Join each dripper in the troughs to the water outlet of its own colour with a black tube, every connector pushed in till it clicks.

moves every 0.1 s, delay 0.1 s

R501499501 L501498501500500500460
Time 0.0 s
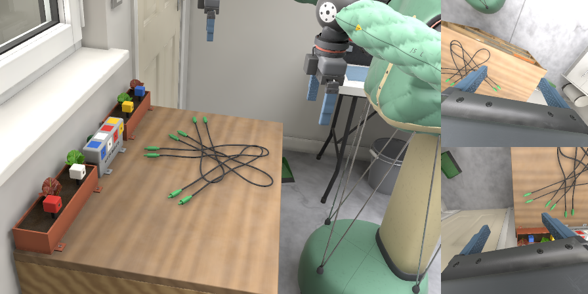C531 R501608608500600500504500400110e552577720 L563603464500600500504500400110e661573388

R509499500 L497501507500500500460
R520499499 L490506516500501500460
R535499497 L480513527500503501460
R548499495 L472518536500505502460
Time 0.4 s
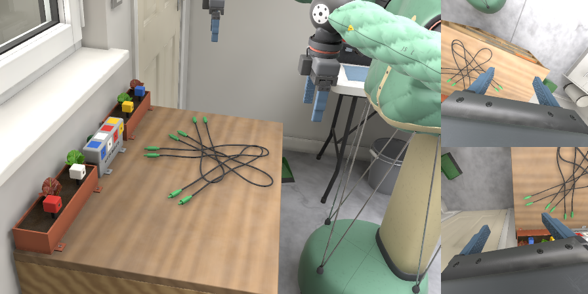C531 R506608607500600500504500400110e553577721 L560605468500600500503500400071e657571388

R556499493 L468521543500508502466
R559498493e503499503 L466522545500510502500e441469516
R562498493e502497503 L465523545500511503500
R562498493 L465523545500511504500
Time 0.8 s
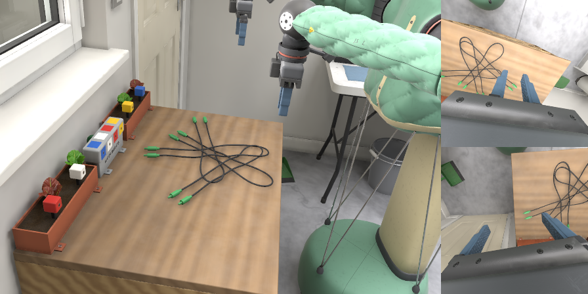C531 R526608604500600500504500400110e555577724 L548614483498600500493500400030e637560392

R560498492 L466523545501511503500
R560498492 L465522545501511503500
R552499494 L465522545501511503500e440490531
R538499496 L465522545501510503500e442493533
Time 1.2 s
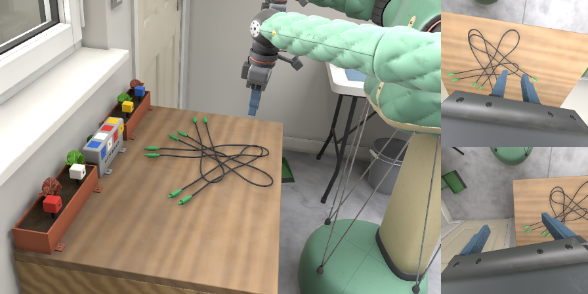C531 R554608600500600500504500400110e555576724 L531625504494600501475500403030e612553402

R525498498 L465523546501511503500e443497535
L465523545501511503500e446503536
L465522546502511503500e448505538
R501499500 L465522546502511503500e450508540
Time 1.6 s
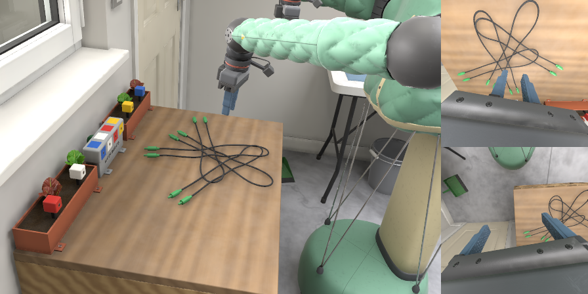C531 R562608599500600500504500400110e554575722 L515636523492600504460500408030e590550416

L465522545501510504500e453511540
L465522545501510504500e455514541
L466523544502511503500e459516541
L467525543502511503500
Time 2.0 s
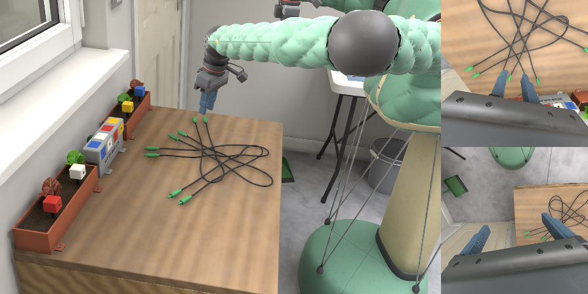C531 R562608599500600500504500400110e553575722 L500646543489599507446500416030e571553433

L469530540501510503500
L472536536501508502500
L480537525501505501500e475528531
L489533513501502501500e484521521
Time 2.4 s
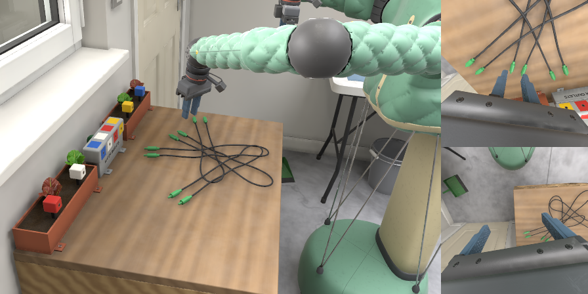C531 R562608599500600500504500400110e553575722 L488661559488599511435500424030e557562449

L496521504e491515512
Le496511505
hold
L501499499
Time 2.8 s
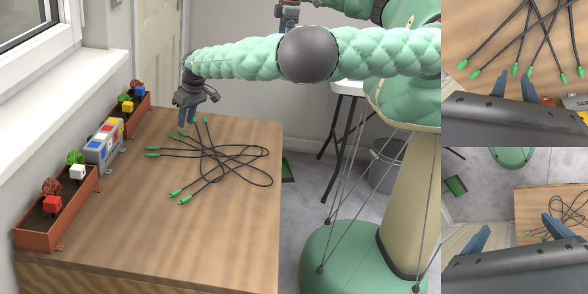C531 R562608599500600500504500400110e553575722 L486669561487599511435500424030e553567454

L500499500
hold
hold
R502497499 L501497499
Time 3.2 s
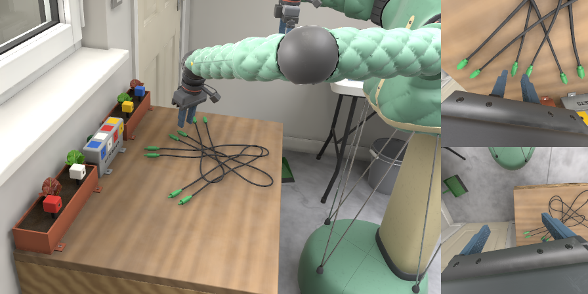C531 R562608600500600500504500400110e553575722 L485669561487599511435500424030e553567454

hold
R502498499
hold
hold
L501508501
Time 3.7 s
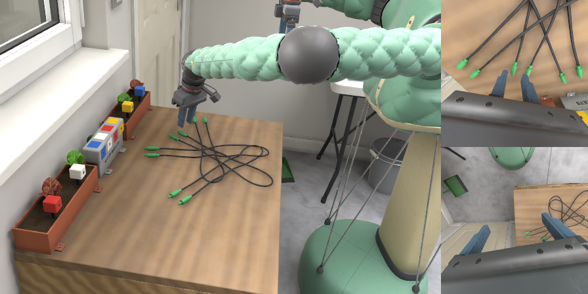C531 R563608599500600500504500400110e553575722 L485668561487599511435500424030e553567453

L500518502
L499522502
L498519501e492514512
L499513501
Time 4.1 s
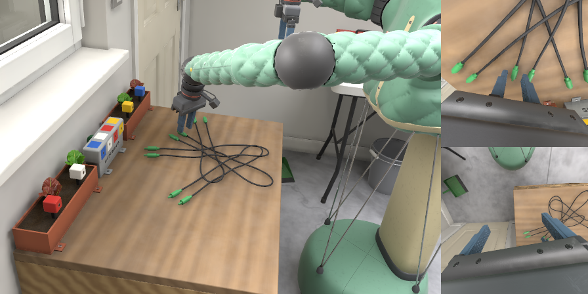C531 R563608599500600500504500400110e553575722 L485675562487599511435500424030e552571455

L500507501500500500470
L501503501
hold
hold
